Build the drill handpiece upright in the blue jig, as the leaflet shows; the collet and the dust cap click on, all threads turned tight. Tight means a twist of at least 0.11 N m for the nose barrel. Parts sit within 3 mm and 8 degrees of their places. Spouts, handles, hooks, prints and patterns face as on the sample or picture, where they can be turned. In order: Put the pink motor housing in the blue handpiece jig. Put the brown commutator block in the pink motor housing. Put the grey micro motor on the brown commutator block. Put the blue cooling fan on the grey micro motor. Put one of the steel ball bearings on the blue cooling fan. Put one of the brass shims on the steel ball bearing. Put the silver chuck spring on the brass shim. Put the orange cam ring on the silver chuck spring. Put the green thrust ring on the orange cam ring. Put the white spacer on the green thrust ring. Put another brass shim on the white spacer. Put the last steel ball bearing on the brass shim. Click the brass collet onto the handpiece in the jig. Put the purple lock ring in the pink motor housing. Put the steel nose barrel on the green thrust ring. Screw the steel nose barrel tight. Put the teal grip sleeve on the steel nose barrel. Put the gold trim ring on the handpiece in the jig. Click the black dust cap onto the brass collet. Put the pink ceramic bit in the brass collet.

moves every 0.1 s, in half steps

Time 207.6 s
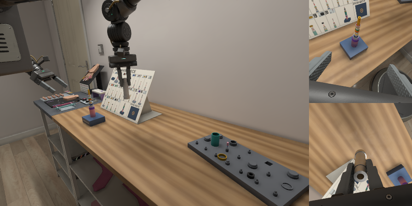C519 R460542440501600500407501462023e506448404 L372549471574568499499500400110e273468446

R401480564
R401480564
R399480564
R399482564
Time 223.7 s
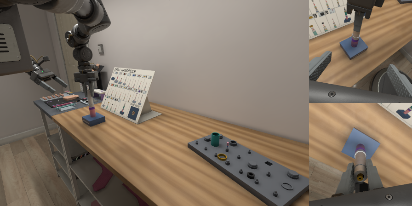C519 R406562476500600500600500493023e441472431 L372549471574568499499500400110e273468446

hold
hold
hold
R500500500500500500510
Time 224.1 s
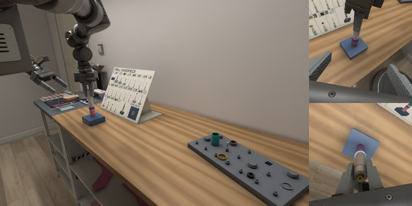C519 R406562476500600500600500491023e441473431 L372549471574568499499500400110e273468446

R500500500500500502507
hold
R500500500500500500500
R500500498500492500500
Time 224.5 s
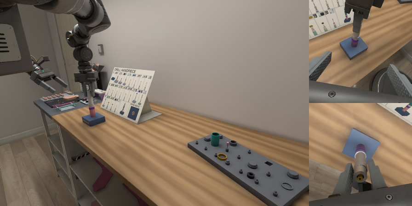C519 R406562476500600499600500491030e441473431 L372549471574568499499500400110e273468446

R500498498500476500500
R500498500500450500500
R500500500500418500500e492478502
R500500500500394500500
